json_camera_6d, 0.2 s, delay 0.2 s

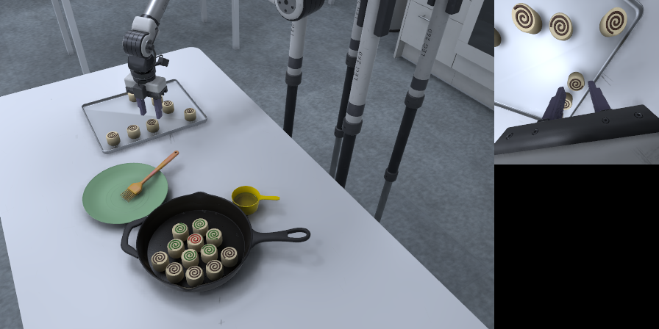R -291 -158 1304, 0 74 68, 94 22 -25, 43. Base. Camera 1590, 0 -73 -68
{"arm": {"position": [-0.291, -0.158, 1.304], "rotation": [0.335, -0.638, 0.693, 0.942, 0.225, -0.248], "gripper": 0.043}, "base": [0.000, 0.000, 0.000]}

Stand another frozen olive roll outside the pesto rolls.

{"arm": {"position": [-0.291, -0.155, 1.306], "rotation": [0.332, -0.640, 0.693, 0.943, 0.225, -0.244], "gripper": 0.043}, "base": [0.000, 0.000, 0.000]}
